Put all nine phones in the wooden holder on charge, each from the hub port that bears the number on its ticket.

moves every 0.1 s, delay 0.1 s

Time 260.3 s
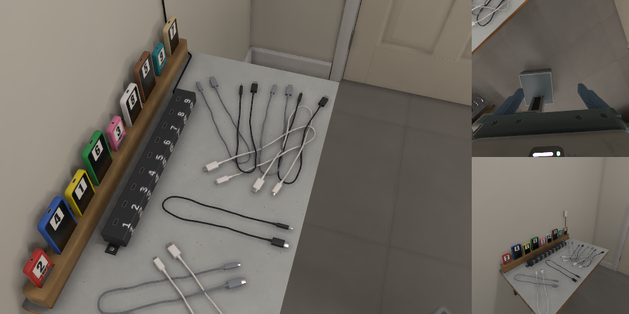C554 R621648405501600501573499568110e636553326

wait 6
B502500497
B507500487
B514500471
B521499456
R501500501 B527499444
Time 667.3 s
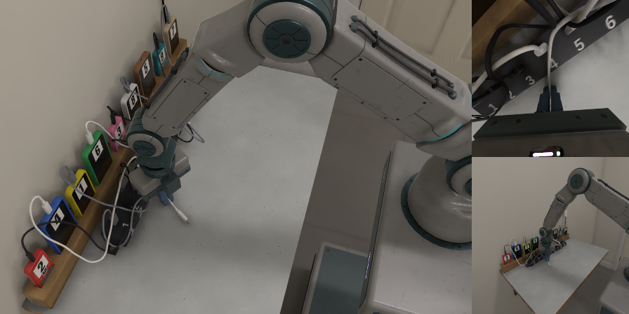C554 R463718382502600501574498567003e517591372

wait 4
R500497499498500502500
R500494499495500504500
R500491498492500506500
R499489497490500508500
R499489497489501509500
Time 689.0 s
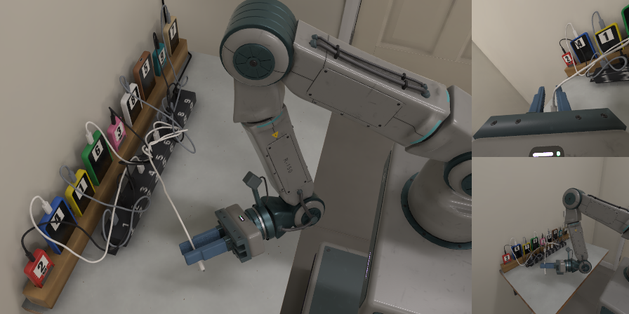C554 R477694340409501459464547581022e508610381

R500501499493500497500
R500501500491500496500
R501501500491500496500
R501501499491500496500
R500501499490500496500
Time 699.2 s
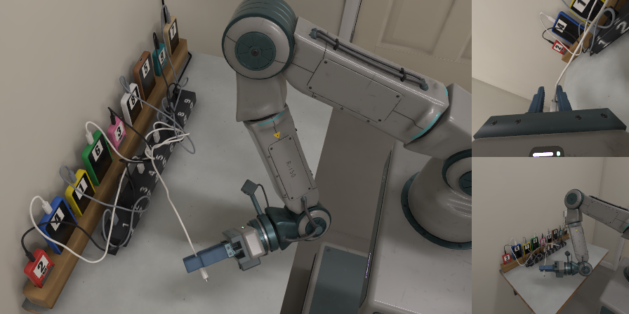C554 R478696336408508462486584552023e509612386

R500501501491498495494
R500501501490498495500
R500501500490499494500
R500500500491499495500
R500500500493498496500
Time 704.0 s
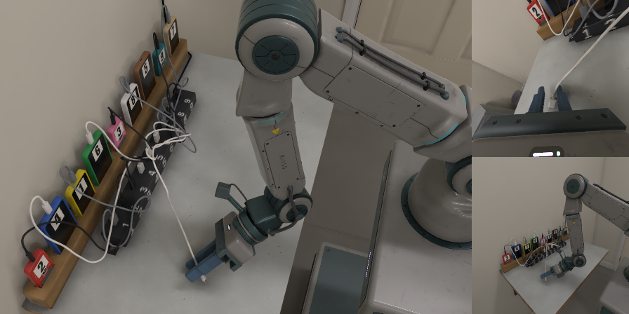C554 R478713339423551462493553584023e513596370

R501500497
R501500496
R502501496
R502501496
R502500497
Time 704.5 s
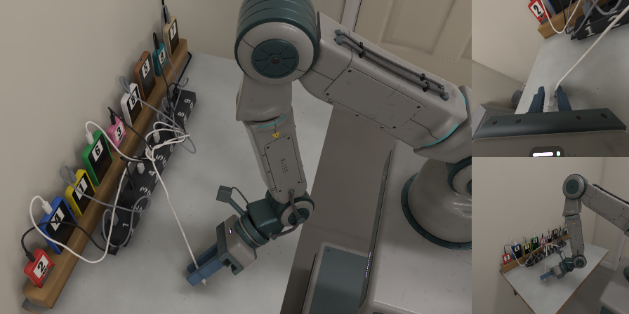C554 R478713338423551462493553584023e513597369

R502500497
R501500496
R501500496
R502501497
hold
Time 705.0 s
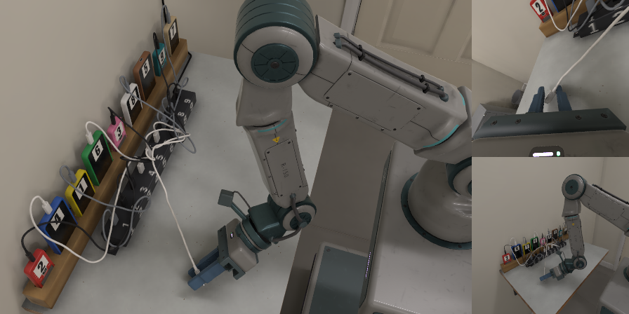C554 R479713336423551462493553584023e512597368

R500501499
R500500499
hold
hold
hold
hold
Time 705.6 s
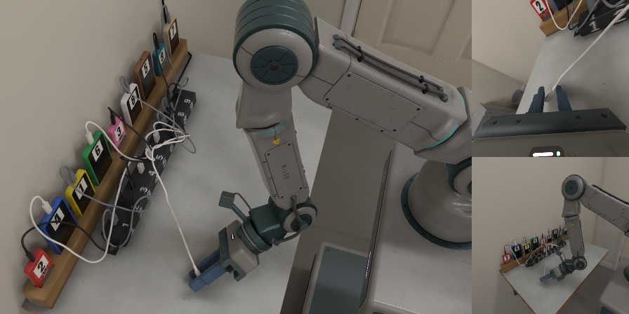C554 R479713335423551462493553584023e512597367

hold
R500500501
R500500503500501499500
R499499504499501499500
R498499504
R497499505
R498499504499501499500
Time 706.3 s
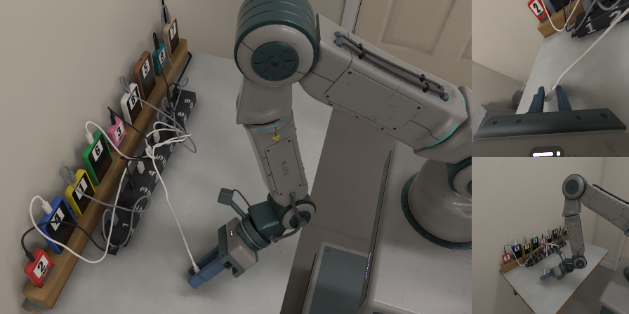C554 R479713337423551462495554584023e512597368

R498499503497502498500
R499499502495503497500
R499499502493504497500
R499499502493505497500
R498499501493505496500
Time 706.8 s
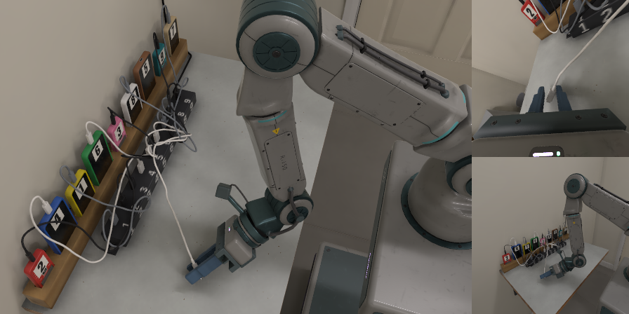C554 R478713338423551462502561579023e513596371

R498499501492505496500
R499499501493504497500
R500499501494503497500
R500499500496503498500
R500499500498502499500
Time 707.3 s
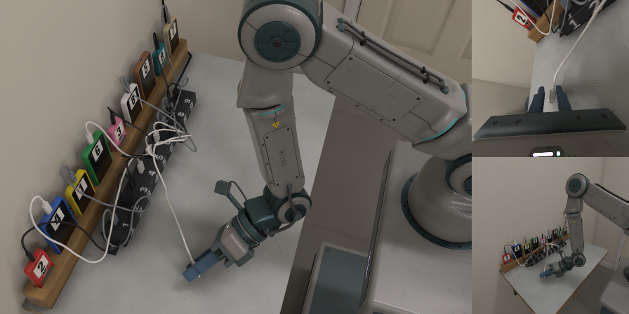C554 R477712339423552462512570570023e514596375

hold
hold
R500500501499500500500
hold
hold
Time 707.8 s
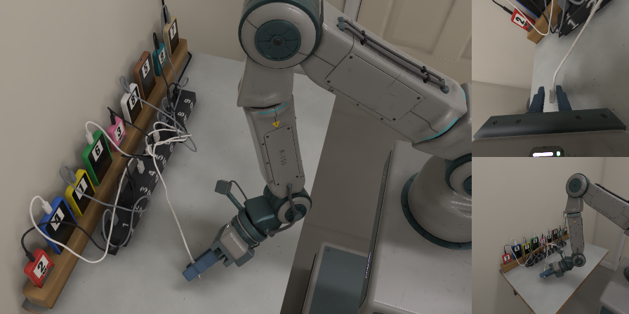C554 R477712339423551462513571569023e514596375

hold
hold
R500500500498502498496
R499501501496503496483
R499501502495504496500
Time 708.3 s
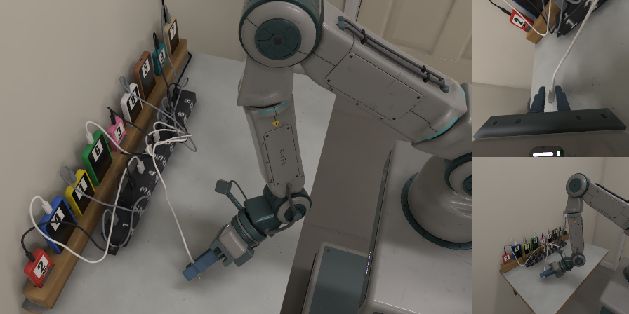C554 R477712339424552462516572567011e514596376

R500502503495504497500
R501501502497502498500
R500500501
hold
hold
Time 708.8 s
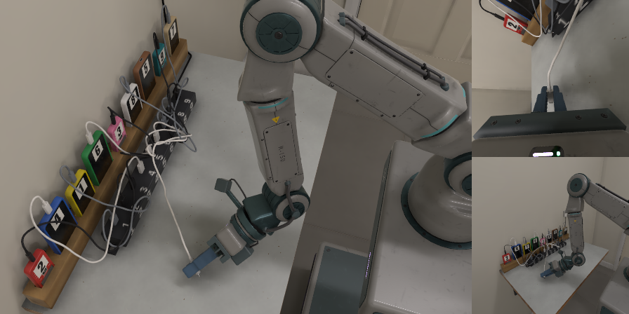C554 R477713340424553462521575562011e515596378

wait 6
R499492502501500500500
R497483505502500500500e514480500
R496474509504501500500
R494468514506501500500
R492466517509501499500
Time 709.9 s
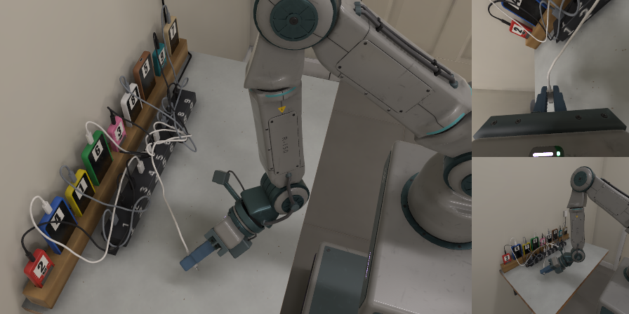C554 R476706342424554464522573565011e520588377

R491468521511501499500e536463491
R490470523513501500500
R489470526514502500500
R489471527514502500500
R490473528514502500500
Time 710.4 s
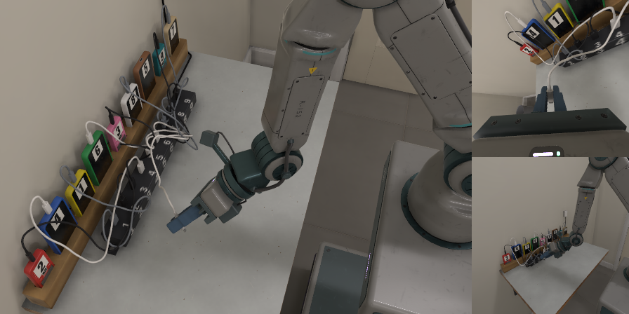C554 R471689354424561478524558578011e539569371

R493477531513502500500e523484484
R496478532513502500500
R499479533513502500500e519489487
R501480536512501499500e518490489
R501480537512501499500
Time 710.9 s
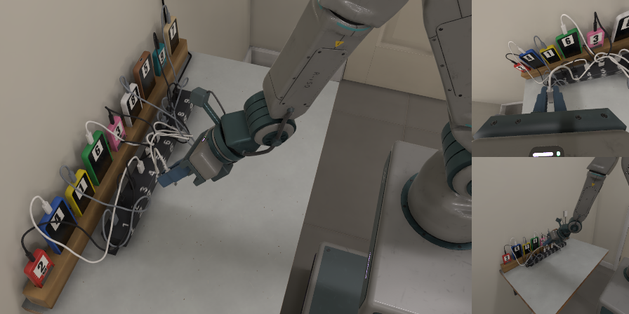C554 R468676371423564496526537589011e552560364

R501481538512502500500e514494494
R501482538512502500500
R500484537511501500500e507497495
R500488539510501500500
R499492539508501500500
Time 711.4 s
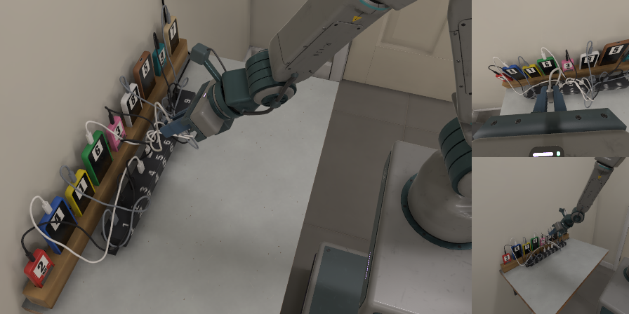C554 R469666391424564512528516594011e559557361

R499496540506501500500
R500498540505501500500
R500500540505501500500
R499501541505501501500
R498501541505501502500
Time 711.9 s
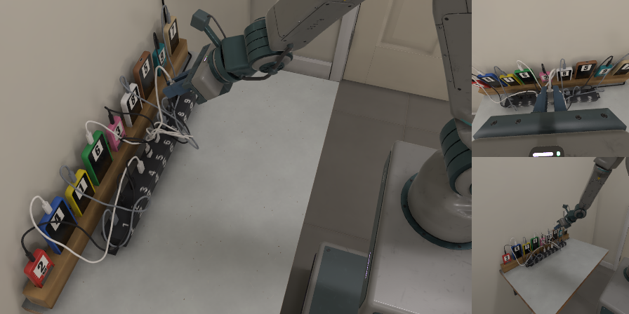C554 R468663412425562520530505595011e555559366

R497502539505501503500
R492503535505501508500e478514515
R487505532505500512500
R484507530505500514500
R484507528505500515500
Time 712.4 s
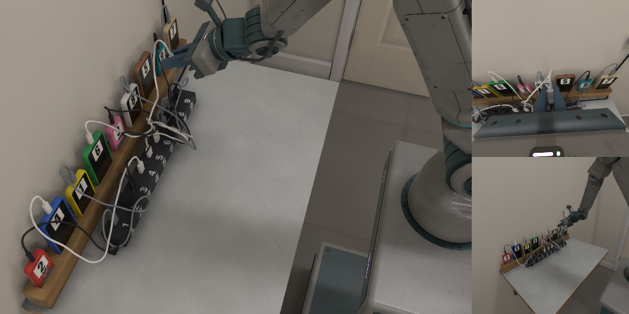C554 R465665433418552526531500595011e544566374

R487506525505501514500
R490504521504501512500
R492502515503500509500
R494502510502500506500
hold
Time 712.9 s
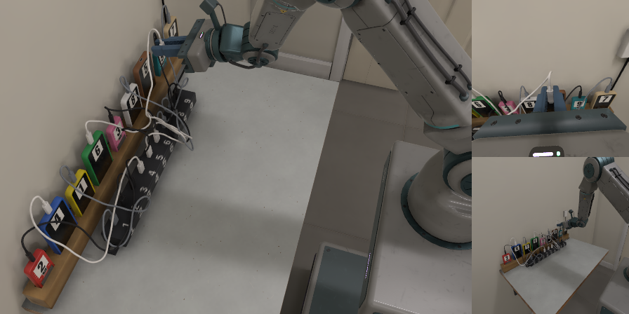C554 R458668445409530530531499595011e531578382

R500500501500500501500
hold
hold
hold
hold
R494502502500500502500
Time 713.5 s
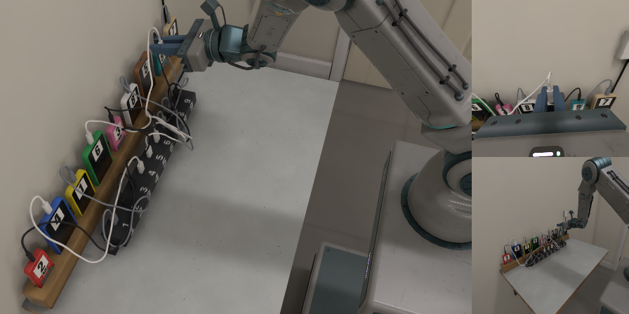C554 R458668446408527530531499595011e529580383

R487504504501500504500
R481506506502500506500
R478507506502500507500
R479509506502500506500
R482509506501500504500
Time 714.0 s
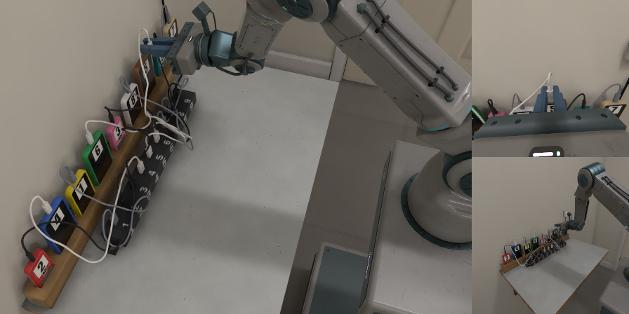C554 R450671448407519530531500595011e524587386

R488508504
R493506502500500501500
hold
R499501500
hold
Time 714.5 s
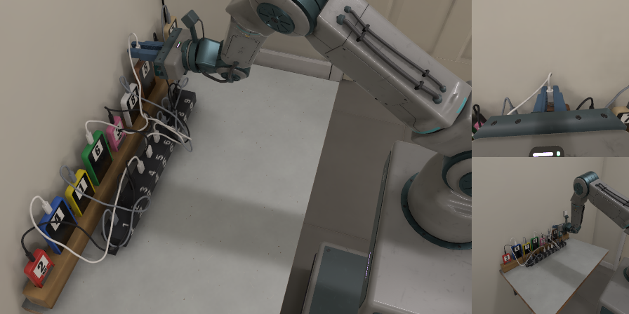C554 R444675450406515531531500595011e519594388

hold
R501501500
R502502501
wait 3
R501501501
R501502501
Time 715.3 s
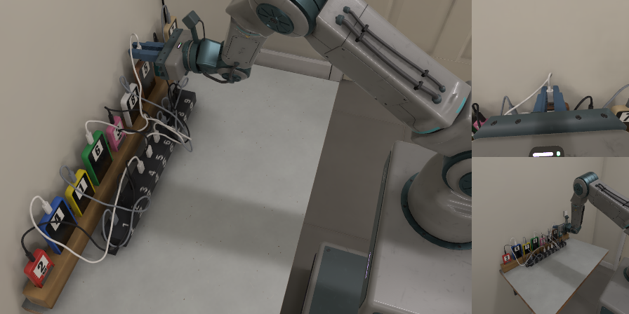C554 R444675451406515530531500595011e519594388

R500503501
hold
R500501500
hold
hold
hold
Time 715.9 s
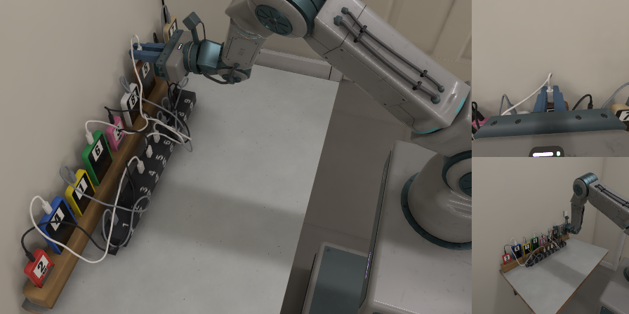C554 R445676451406515531531500595011e519595388

hold
R500501500
R500503500
R500503500
hold
R501503500
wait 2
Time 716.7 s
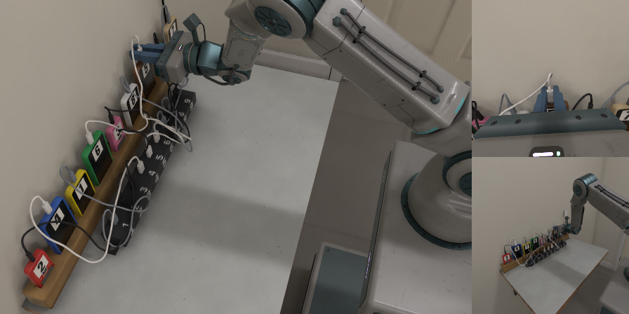C554 R445677451406514530531500595011e519596388

hold
hold
R500503500
R500504500
hold
R500505500
hold
R501504500
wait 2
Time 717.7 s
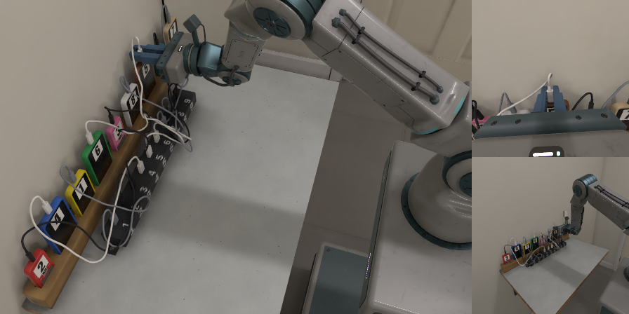C554 R445677451406514530531500595011e518596389

hold
R500504500
R500505500
R500506500
R500507500
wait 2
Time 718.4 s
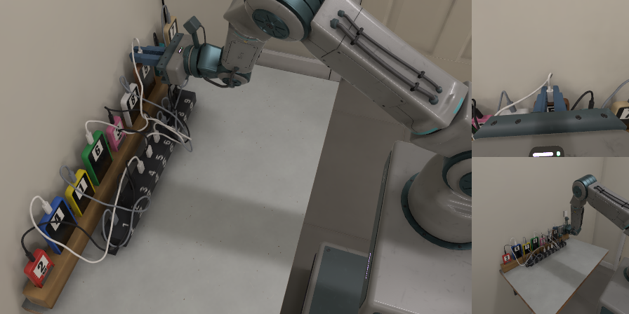C554 R444678451406514530531500595011e518597389

hold
hold
hold
R500503500
R500502500
R500501500
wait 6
R500500500
R500499500
hold
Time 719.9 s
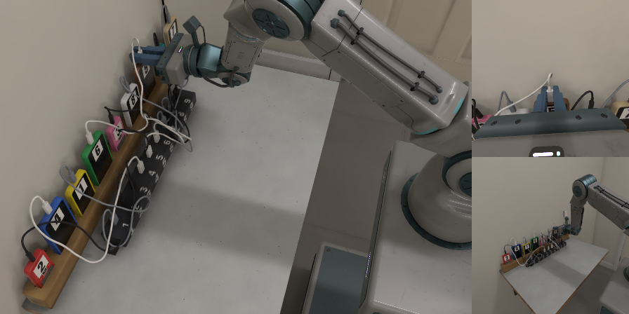C554 R444678451406515531531500595011e518596389

hold
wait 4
R500499500501500500514
R500499500501500500508
hold
hold
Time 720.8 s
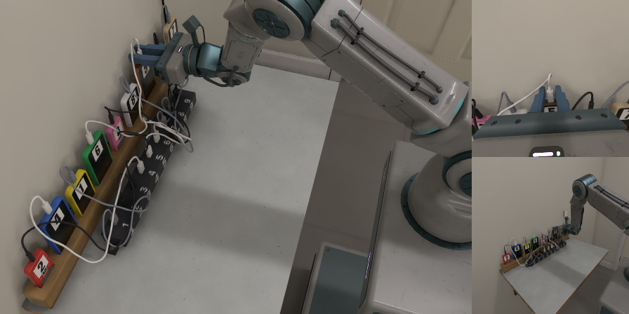C554 R444678451406515531531499595019e518596388

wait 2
R507499497e504495502
R516497494499500500505
R525494492499500498500
R530492490499500495508
R528491487497500492500
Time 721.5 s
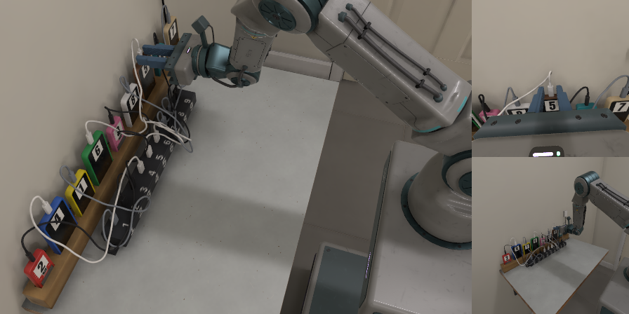C554 R451677448406516531531500595024e521592388

R524490486496500488507
R521490484495500485500
R519491483495500484507
R516493477495500484500
R513496471495500483508
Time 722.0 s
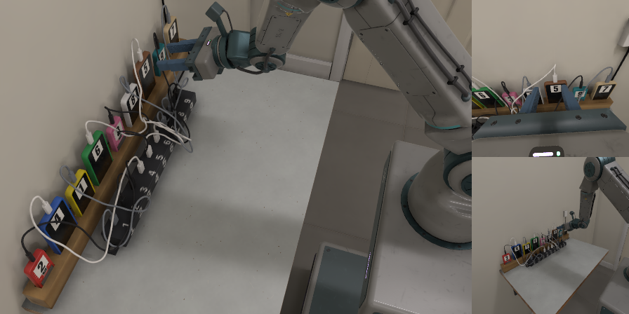C554 R464671440412539529531500595044e533575380

R510498465495500483500
R509499463495500484507
R509500462495500484500
R510500462495499484505
R509500466495499486500
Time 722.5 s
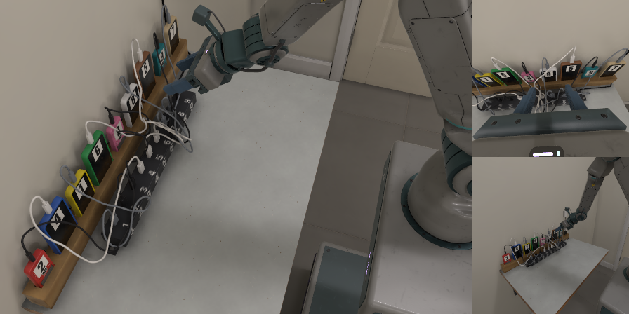C554 R470670422428565524531499595059e548562369

R508500473496500488500e523490508
R505501480497500491500
R503499488498500494500
R501500494
R501500499500500499505
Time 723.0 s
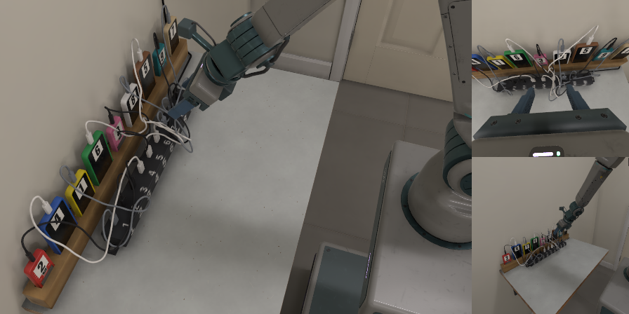C554 R473670408443580519530499595064e559558372

hold
hold
R500500500500500500497
hold
hold
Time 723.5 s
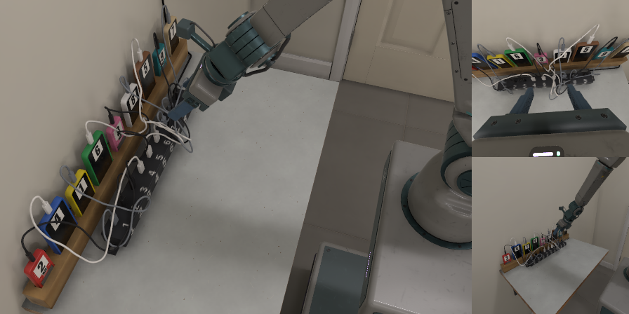C554 R473670408443580519531499595066e560557373

hold
hold
hold
hold
hold
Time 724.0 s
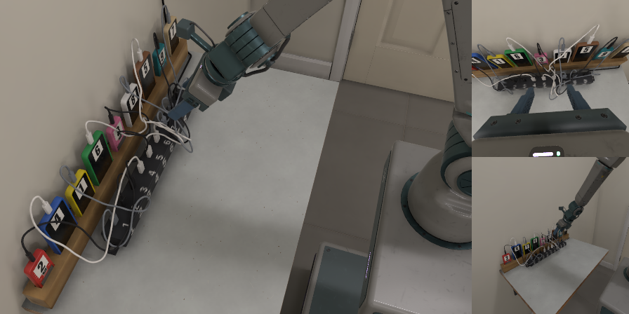C554 R473670408443580519531499595066e560557373

hold
hold
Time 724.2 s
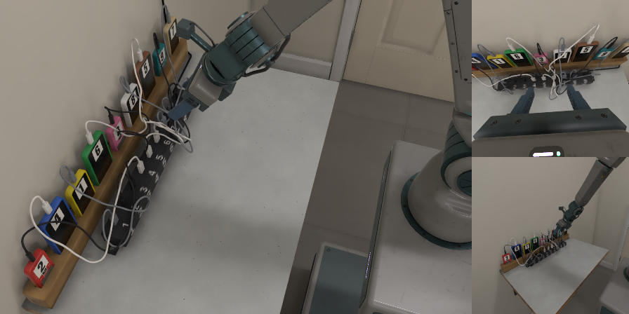C554 R473670408443580519531499595066e560557373

hold
hold
hold
hold
hold
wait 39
done
